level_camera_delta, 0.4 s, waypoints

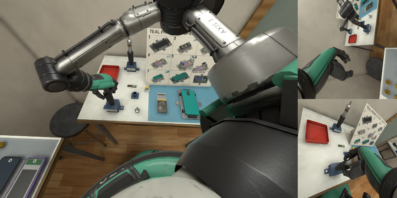R -163 380 282, -1 100 2, 62 -1 78, 32, tips 12 24 124, 27 69 126, 6 73 126, -10 43 56, -22 42 51. L -484 195 114, -30 91 30, -70 1 -71, 32, tips 15 -23 124, 24 -70 125, 6 -71 125, -10 -40 66, -21 -39 59. Base. Head -32 51. Camera 1310, 4 83 56, 100 -5 0

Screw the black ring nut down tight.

R502500500500428498511t502493500i497507500m501503500r500498506l501497505 L500501500500500500501t500500500i500499500m500500500r500499498l500500500 B500500501
